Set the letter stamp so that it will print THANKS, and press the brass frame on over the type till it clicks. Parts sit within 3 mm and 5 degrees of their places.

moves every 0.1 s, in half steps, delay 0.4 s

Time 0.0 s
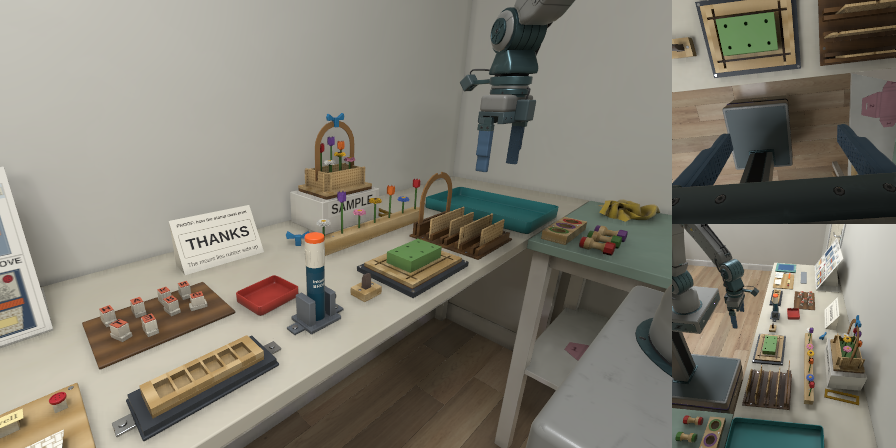C520 R579533424499600499576501565110e593431349

hold
B501500496
B503500485
B507500469
R502500502 B511500452
B514499440
B516499430
B517499425
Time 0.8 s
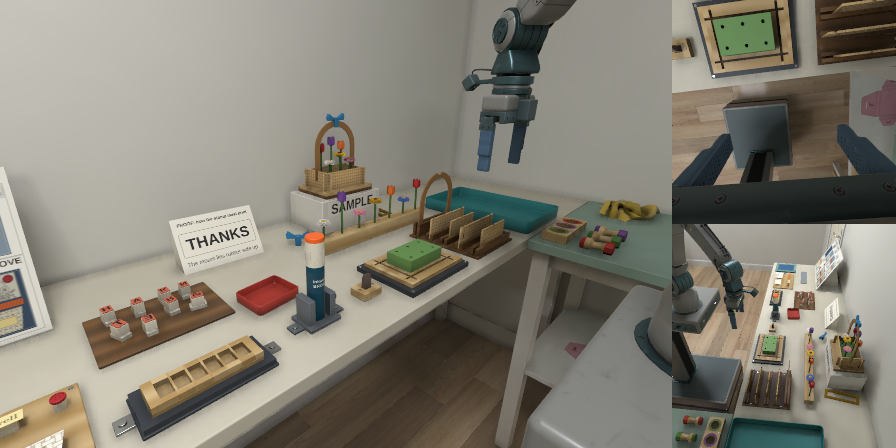C520 R580533424499600500577501564110e593431349

B518499422
B518499422
R502500500 B517499425
B515499433
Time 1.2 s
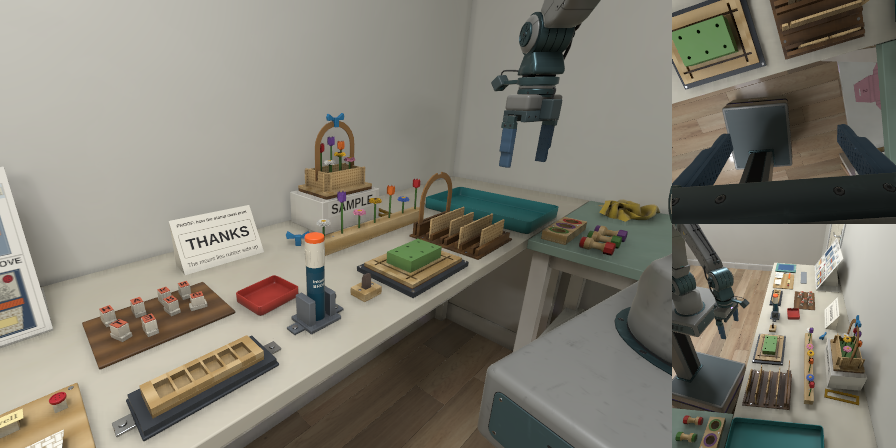C520 R598533433499600500587501549110e596431356

B513499444
R498500500 B510499458
B506500473
B503500490
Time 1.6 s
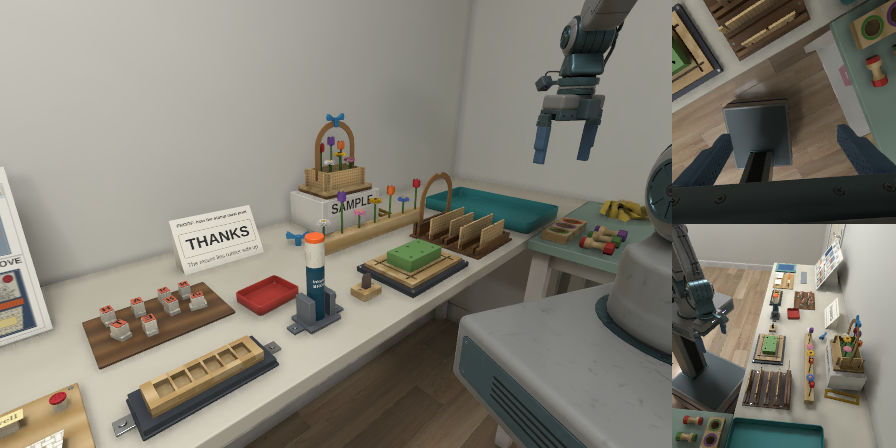C520 R621533439499600500596501529110e602431363

R498500498 B505500506
B513500522
R496500503 B523500538
B533501553
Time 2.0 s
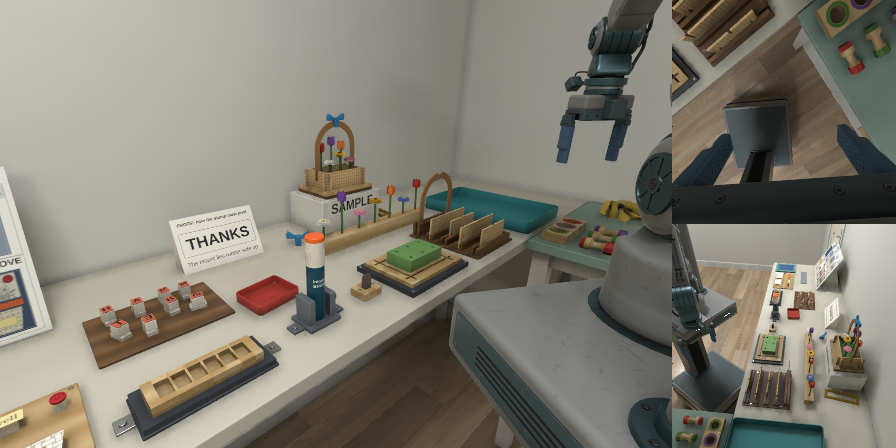C520 R632534440499600500598501518110e607431367

R496500503 B540502564
B545503573
B549503576
B550504578
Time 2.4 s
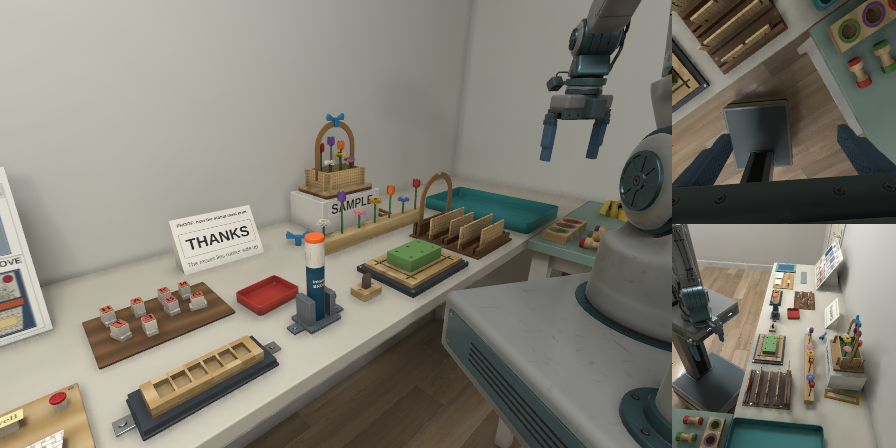C520 R624533447499600500597501524110e604431372

B549504577
B546503574
B542503564
B535502553
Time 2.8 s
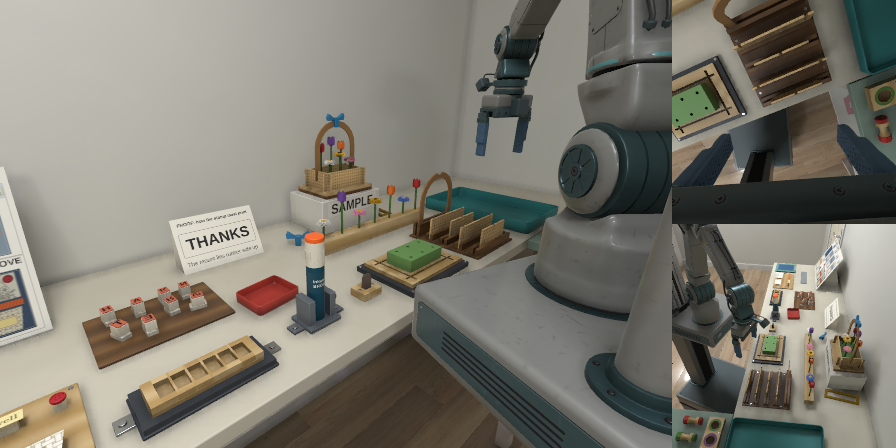C520 R597533465499600500591501541110e590431389

B527501541
B517501525
hold
R504500499
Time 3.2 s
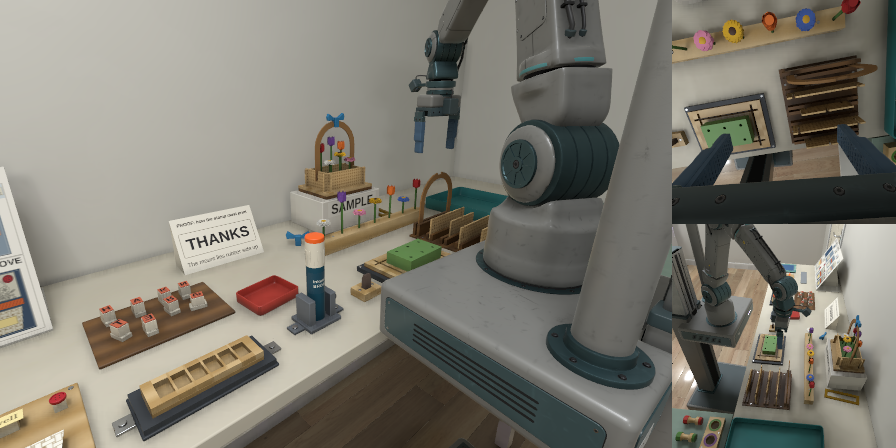C520 R563533479499600499581501559110e572431403

hold
hold
hold
hold
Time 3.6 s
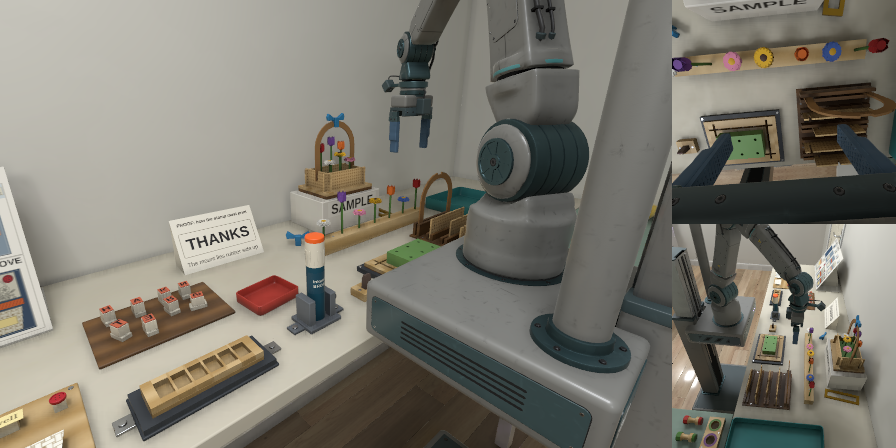C520 R548534483500600499575501566110e563431408

hold
R488502490500500500460
R471502477502498500460
R445504458502494498460
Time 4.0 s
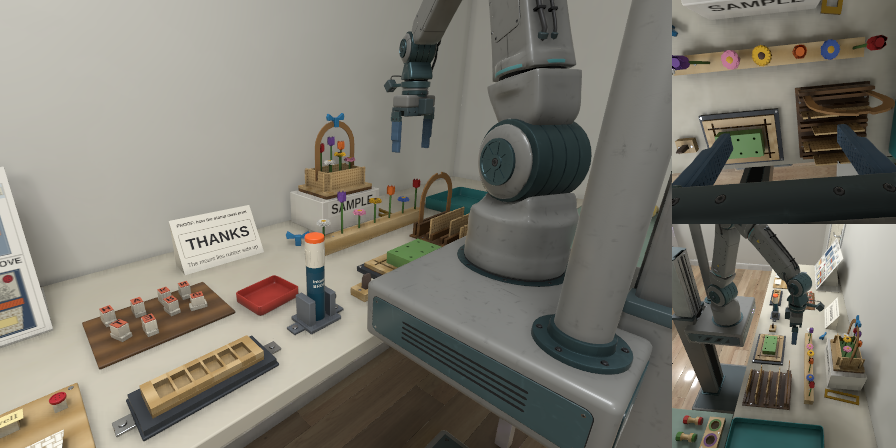C520 R549534483499600499575501566110e563431408

R426506443500488498463
R407508431500478500500
R399508422500470502500
R394508419500460500500
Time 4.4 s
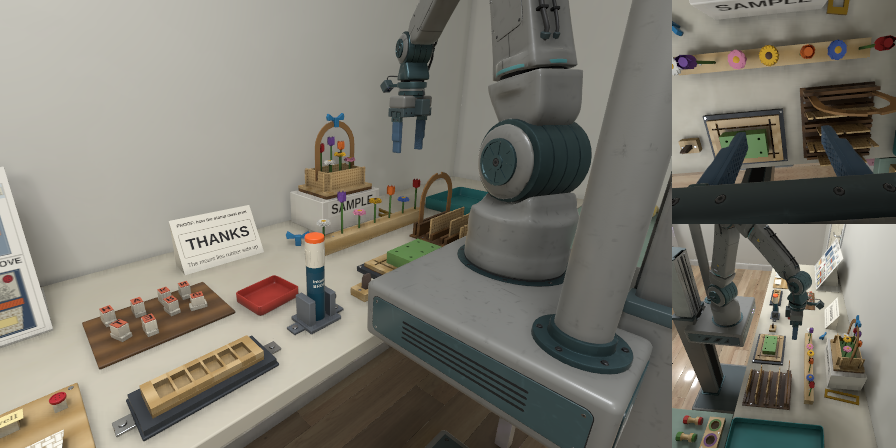C520 R546534481499600500575501566077e563430406

R394508419500456500500
R394508419498454500500
R394508419498454500500
R394510419500454500500
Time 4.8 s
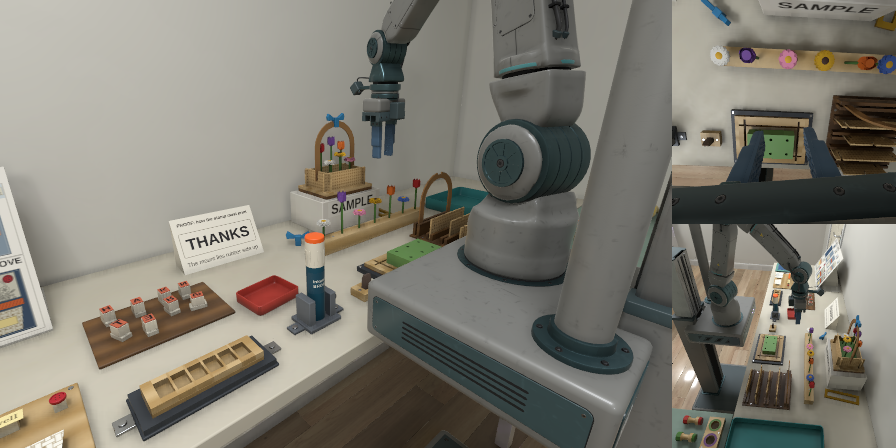C520 R526535465500600500563500578040e561429400

R394510419500454502500
R394508419500454502500
R394508419498454500500
R394510419498454500500
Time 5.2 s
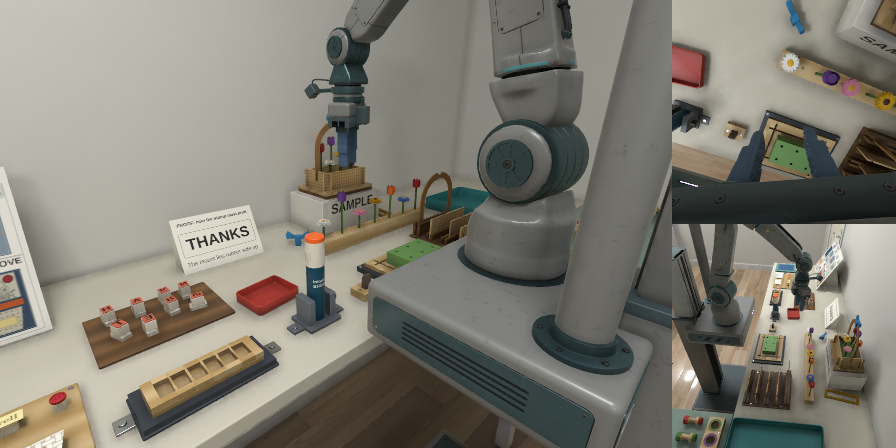C520 R507537450501600500538500593040e557429397

R395510421500454500500
R396510418500454500500
R394512419500454500500
R395518421500454502500
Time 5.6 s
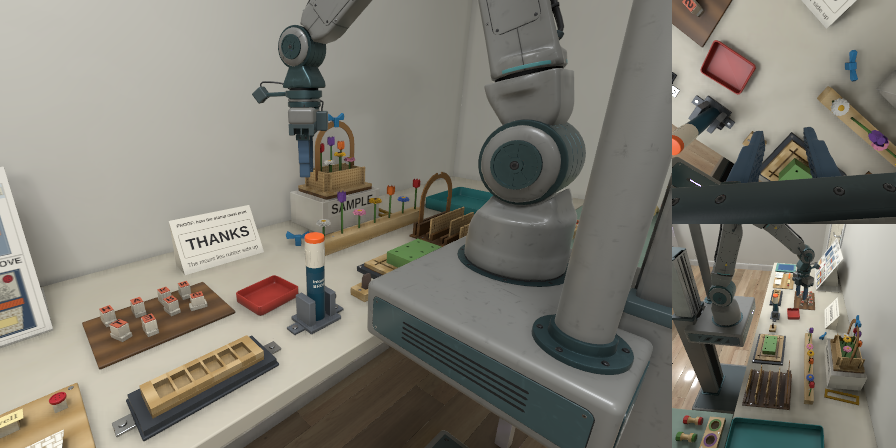C520 R483539431501600500502500600040e550430398

R397522420498454502500
R397528420498454500500
R397534422500454500500
R399544422500452502500
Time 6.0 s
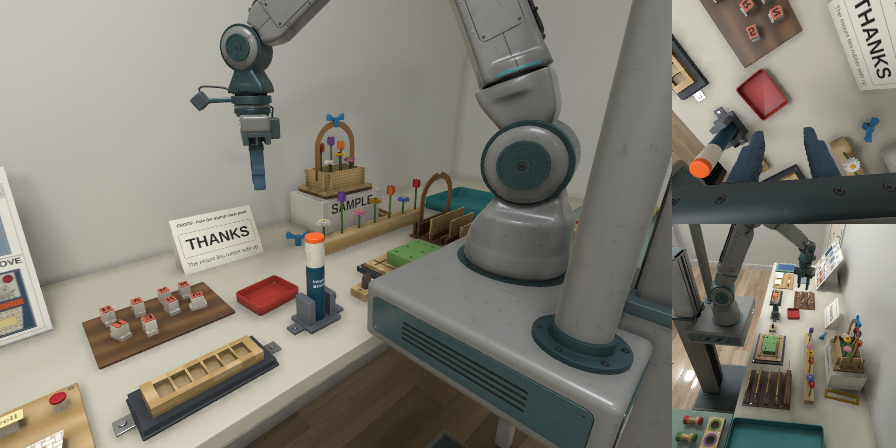C520 R462541414501600500469500595040e537435401

R403550423500454502500
R406556427500454500500
R407564431500456500500
R412570434500460502500
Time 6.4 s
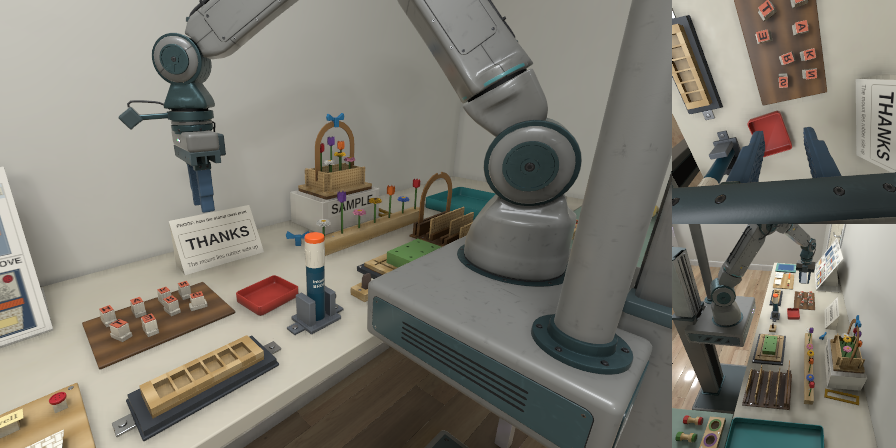C520 R441548398501600500440500580040e520444402

R419576439500466502500
R440582455500476502500
R464588472500486502500
R484570491
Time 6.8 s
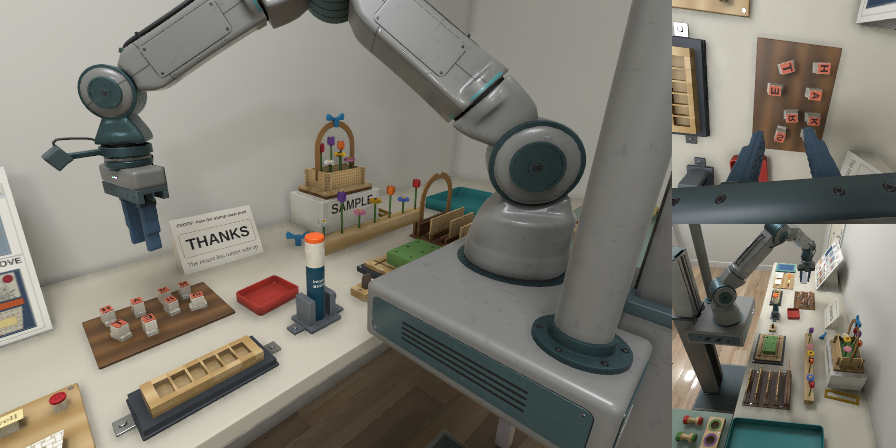C520 R424558385501600500420501560040e501460400

R495548497
R498522502
hold
hold
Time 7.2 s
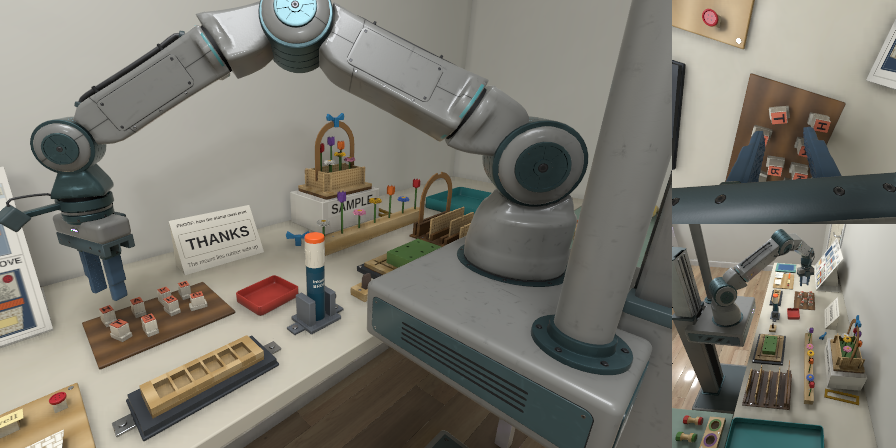C520 R411577374501600500410500544040e488477394

hold
hold
hold
hold
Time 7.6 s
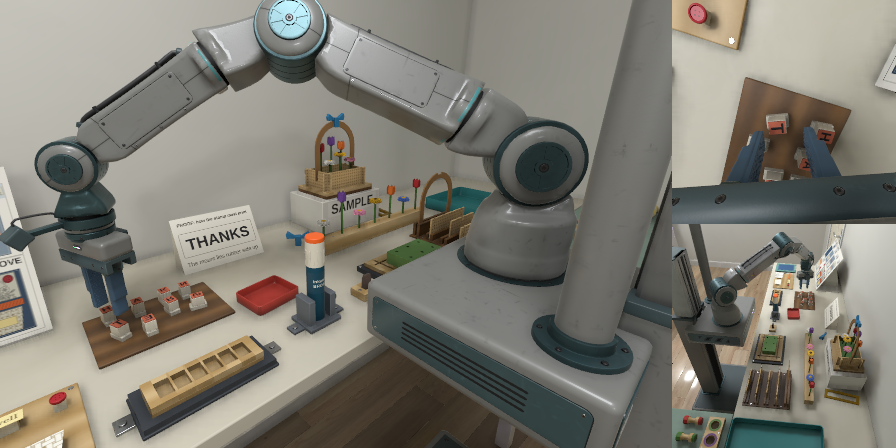C520 R411581374500600500410500544040e486481394

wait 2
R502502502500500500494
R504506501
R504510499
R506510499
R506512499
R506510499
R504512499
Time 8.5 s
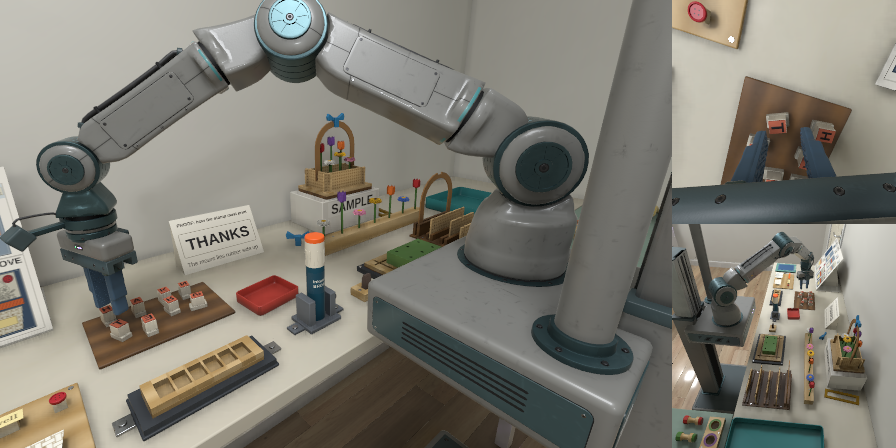C520 R411582375500600500410500544034e486481394

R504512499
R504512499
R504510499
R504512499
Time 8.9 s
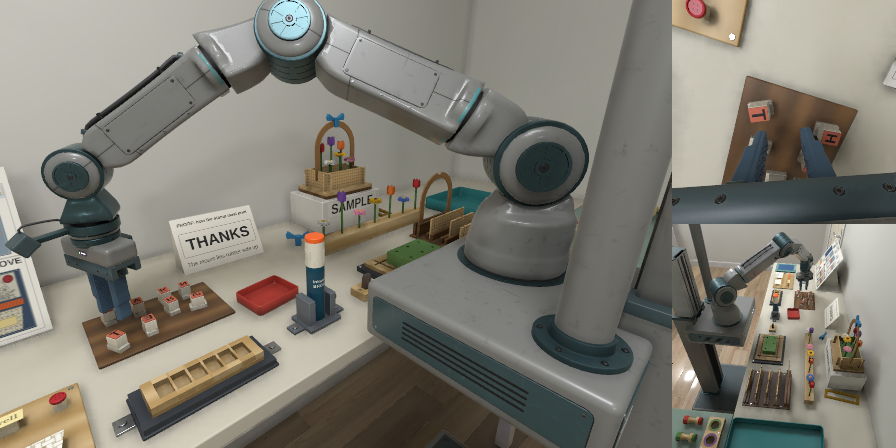C520 R412584374500600500410500544034e486481394

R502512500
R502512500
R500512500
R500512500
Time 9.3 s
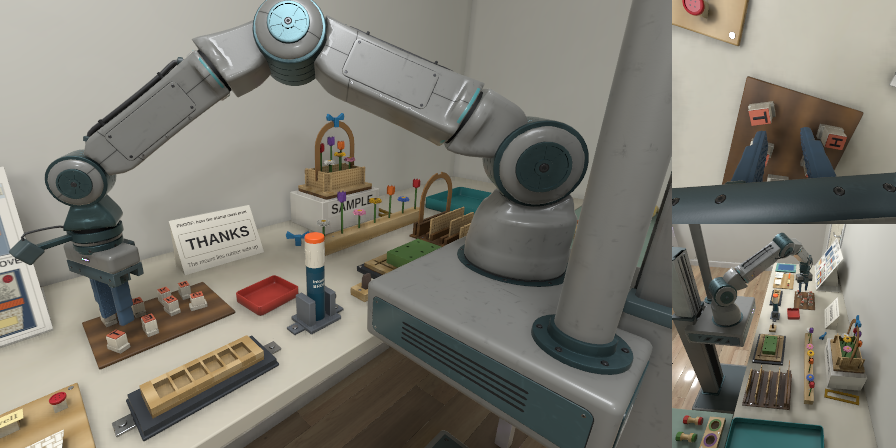C520 R412586374500600500410500544034e486482394

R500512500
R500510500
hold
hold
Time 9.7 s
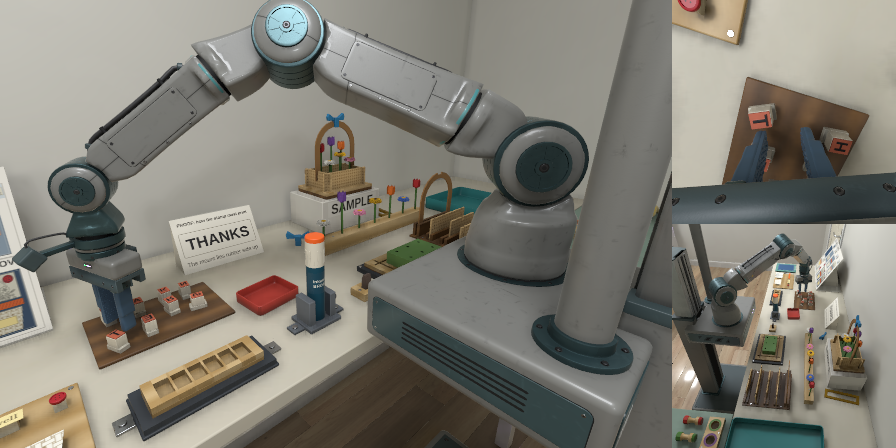C520 R413589374500600500410500544034e485483394

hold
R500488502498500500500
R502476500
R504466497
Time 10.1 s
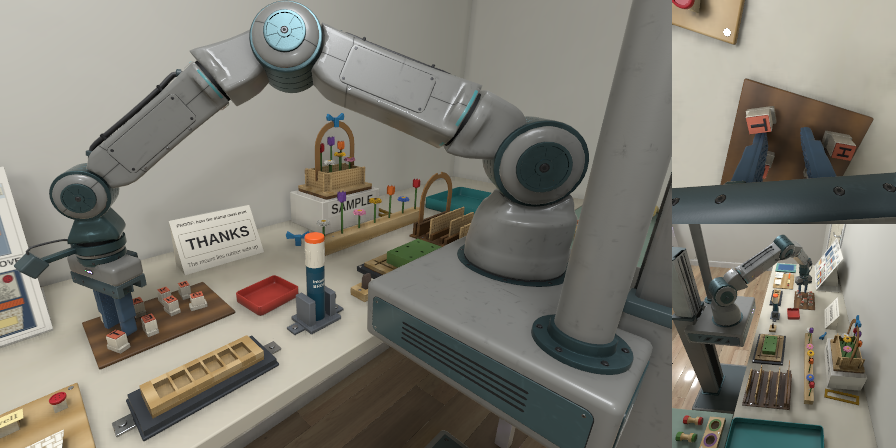C520 R413591374500600500410500544034e484484394

R504466489500496500500
R509476476500494500500
R514490467500492500500
R512504469500494500500
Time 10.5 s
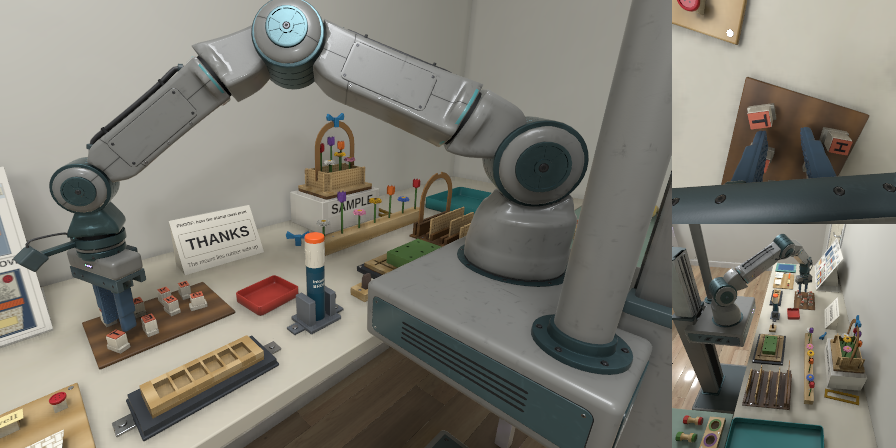C520 R413588374500600500410500544034e485483395

R508512480
R504510491
hold
hold
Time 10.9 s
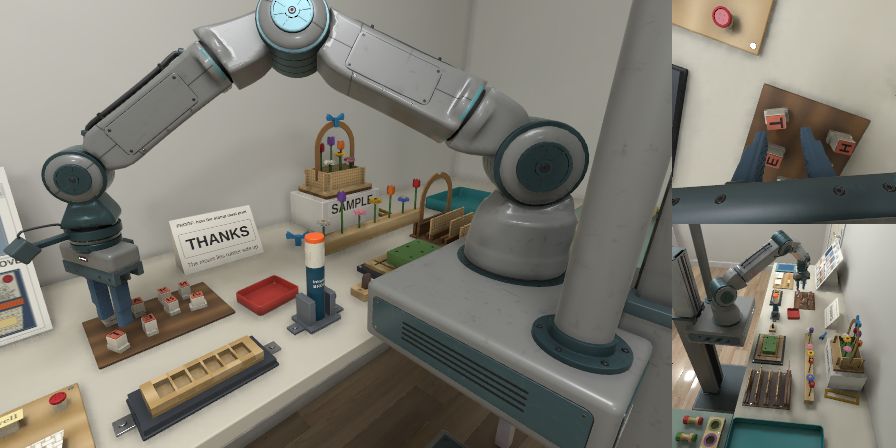C520 R415584369500600500408500540034e487479393

hold
R500502500
R502506500
R502510500
R500512500
R500512500
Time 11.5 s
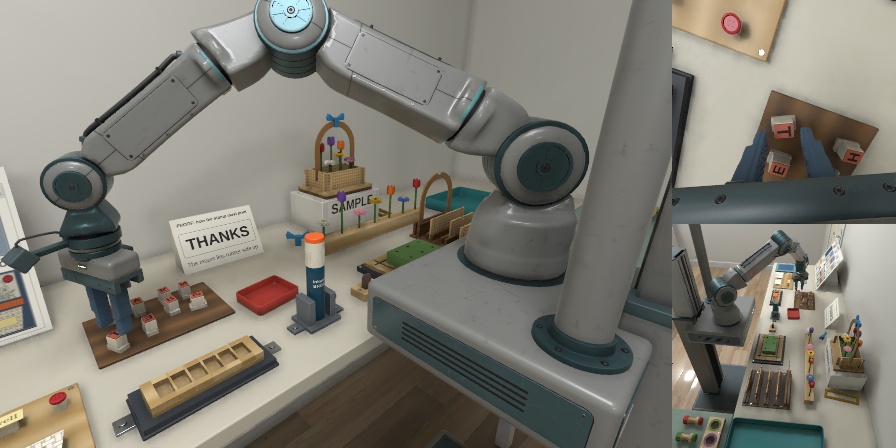C520 R416586367500600500408500540034e486479392

R500512500
R500512500
R500512500
R500512500
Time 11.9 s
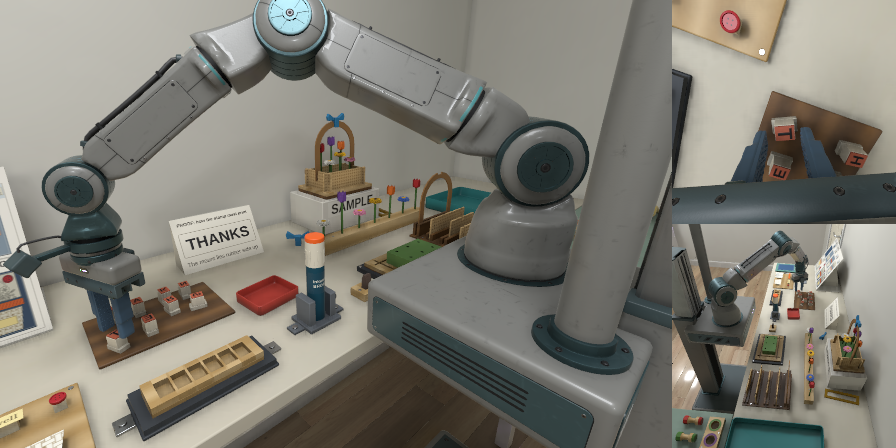C520 R416587367500600500408500540034e486480392

R500508500
R500504502
hold
hold
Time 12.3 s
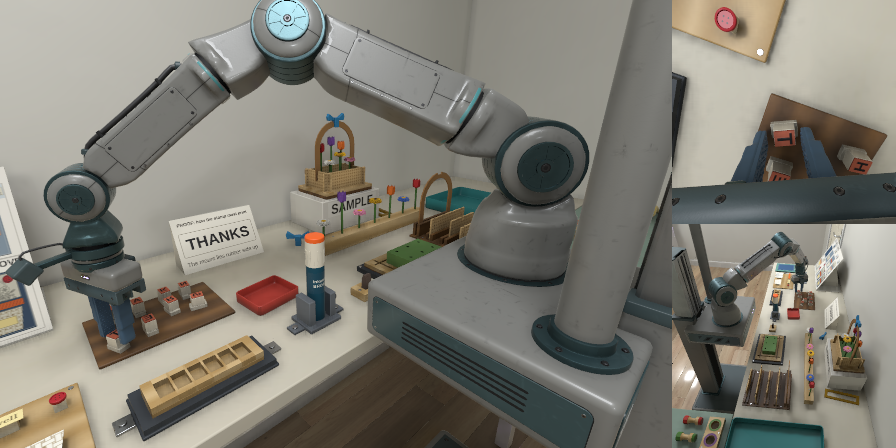C520 R416590367500600500408500540034e485482391

hold
R500500500500500500483
hold
hold
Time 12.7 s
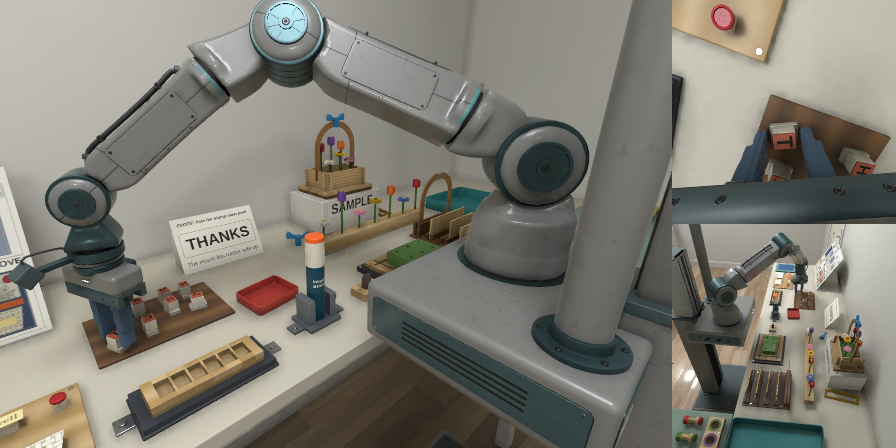C520 R416591367500600500408500540034e485482391

hold
R500490500
R500474500500500500495
R506450499500502500500
R518432497500504500500
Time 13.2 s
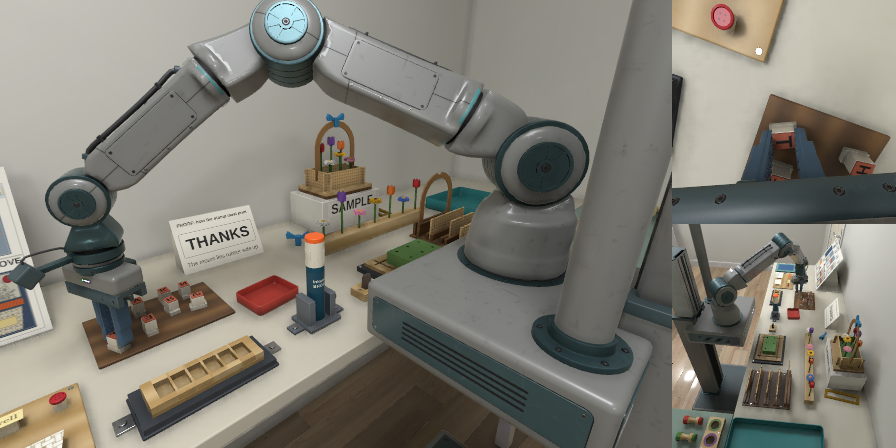C520 R416591367500600500408500540021e485482391

R542436494500510500500
R573458488500518498500
R603480484500528498500
R624492480500534500500
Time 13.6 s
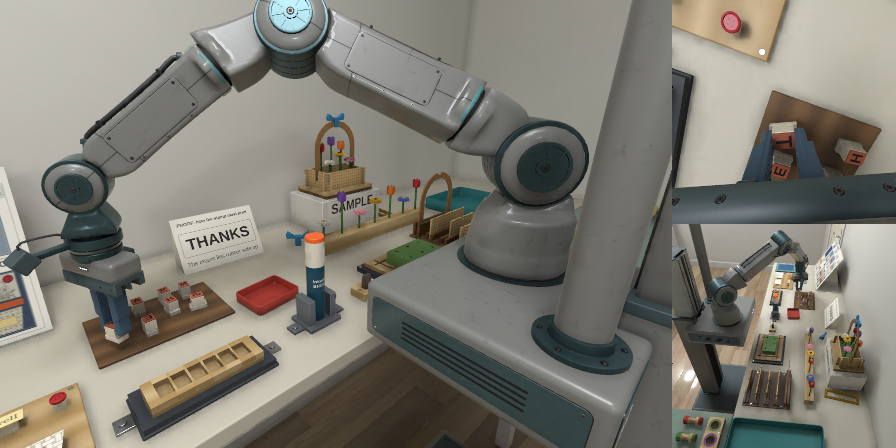C520 R416584367500600500409500540021e486479391

R634498478500536500500
R636500477500536498500
R624506480500532498500
R607518483500522498500
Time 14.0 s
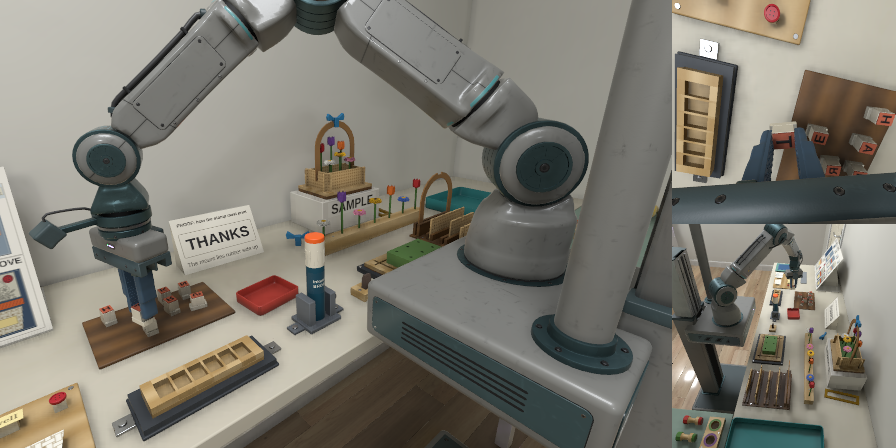C520 R432577365500600500416500554021e495465391

R575528487500512498500
R540534494500506498500
R514530497
hold
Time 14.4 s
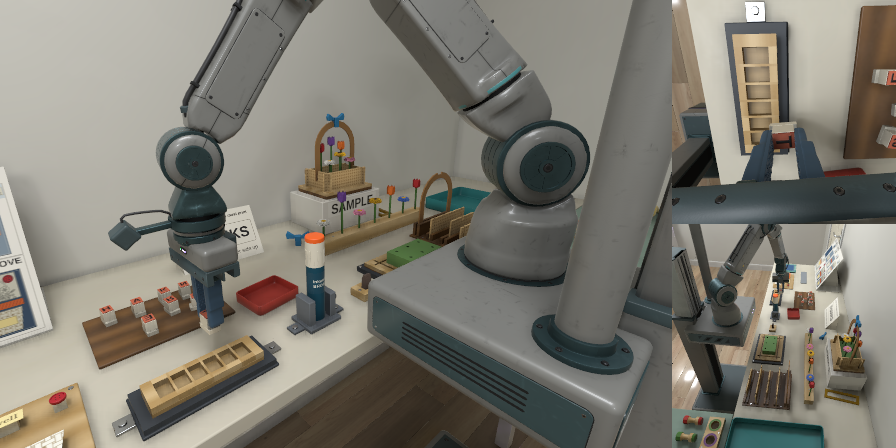C520 R456577361500600500429500570021e508450385

hold
hold
hold
R500502502
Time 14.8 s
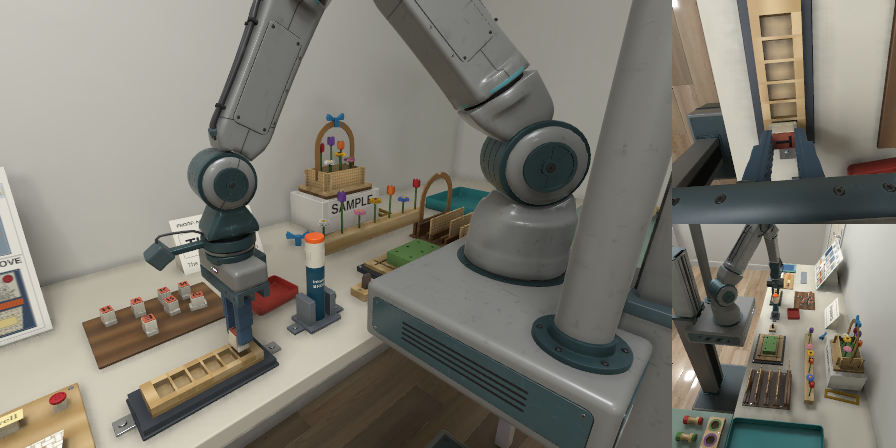C520 R466584359501600500434500575021e508450382

R501506506
R503508506
R501510504
R500510502
R500510500
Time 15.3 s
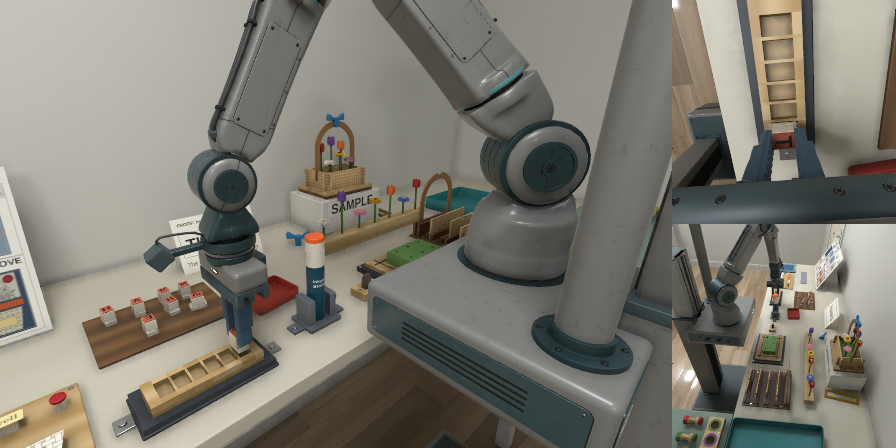C520 R466584359500600500434500575021e508450382

R500510500
R500510500
R500510500
hold
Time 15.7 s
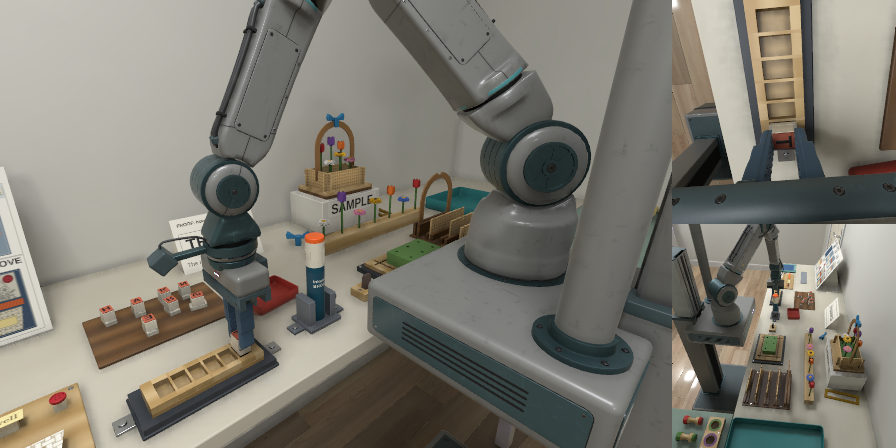C520 R467585360501600500434500575021e507451382

hold
hold
hold
hold
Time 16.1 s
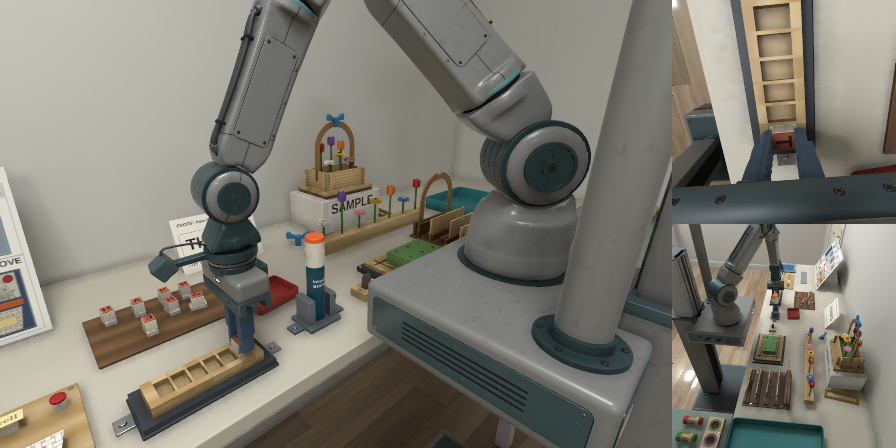C520 R467588360501600500434500575021e505452381

hold
hold
hold
R500500500500500500511
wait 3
R500492500
R498476502
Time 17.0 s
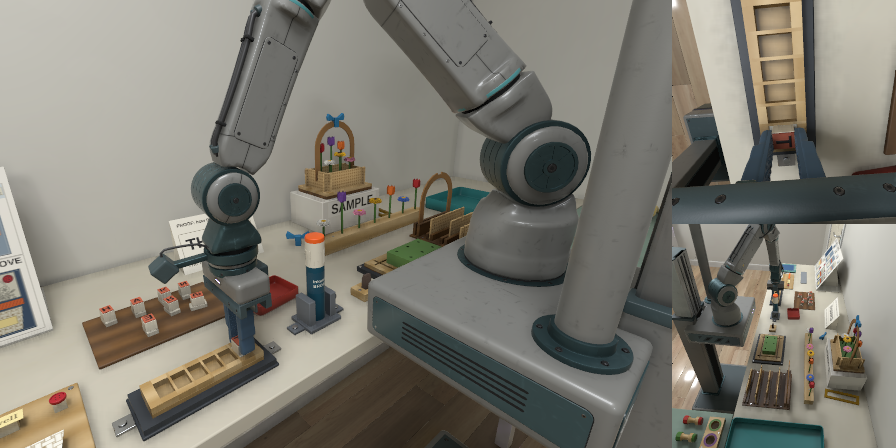C520 R467588360500600500434500575022e505452381

R487460507500500500503
R466450515
R438456525500498500500
R407474535500496500500
R386492543500496500500
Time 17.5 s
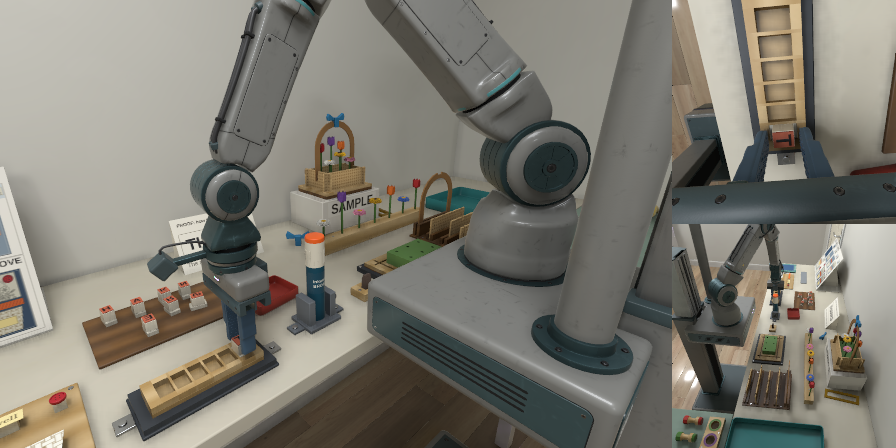C520 R466586360500600500433500575032e507451382

R375500549500496500500
R376500551500494502500
R375500549500494502500
R375500549500494502500
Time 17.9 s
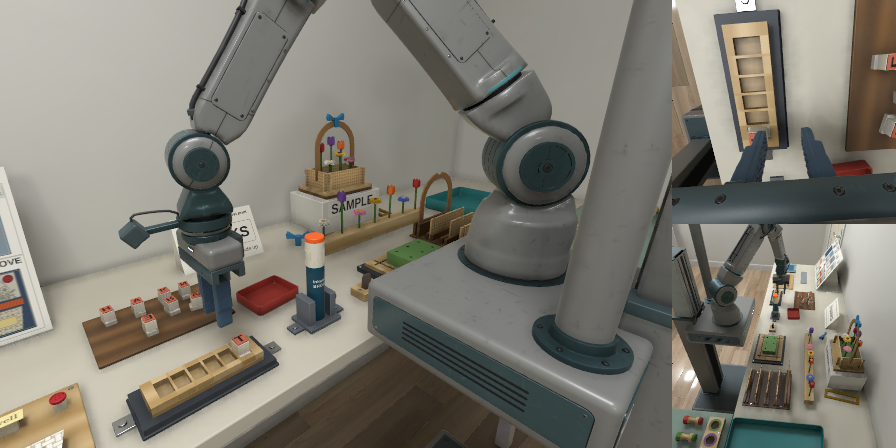C520 R458578363500600500433500574035e507451387

R375500547500496500500
R386508543500496500500
R407524535500496502500
R435536523
